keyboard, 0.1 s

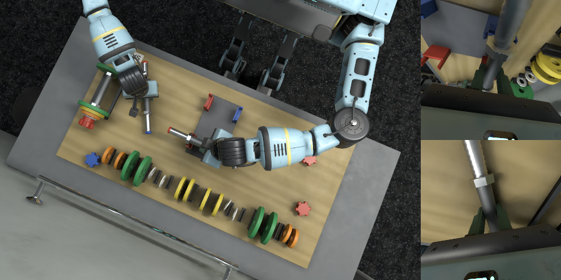R -239 1133 290, 0 100 0, -100 0 -7, 24. L -24 1047 105, -38 91 17, -41 0 -91, 24. Base. Camera 1160, -1 99 12, 100 1 0

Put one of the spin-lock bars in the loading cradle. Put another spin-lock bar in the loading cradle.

R> x24 L> f8 x24
